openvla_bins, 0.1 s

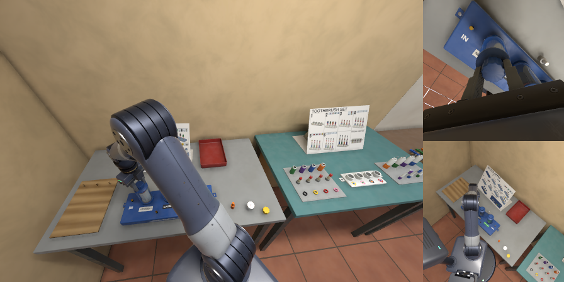R -332 202 709, 0 75 66, 42 -60 68, 36. Base. Camera 790, 0 -74 -67

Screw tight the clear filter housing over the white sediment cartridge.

128 128 128 129 160 156 55 128 128 128
